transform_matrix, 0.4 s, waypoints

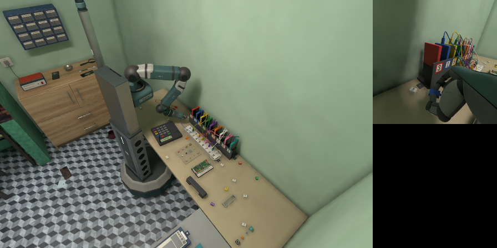R 338 -194 52, 57 6 -82, 26 -96 11, 4, tips 19 34 107, 18 61 108, 7 45 62. Base. Camera -541 -1028 1249, 51 46 -73, 68 -73 1
matrix: 0.777 0.262 0.572 0.338 0.278 -0.959 0.060 -0.194 0.564 0.113 -0.818 0.052; gripper: 0.004; thumb: 0.019 0.034 0.107; index: 0.018 0.061 0.108; middle: 0.007 0.045 0.062
base: 0.000 0.000 0.000

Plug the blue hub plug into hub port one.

matrix: 0.797 0.495 0.347 0.313 0.564 -0.815 -0.135 -0.229 0.216 0.303 -0.928 0.080; gripper: 0.000; thumb: 0.020 0.058 0.091; index: 0.022 0.039 0.093
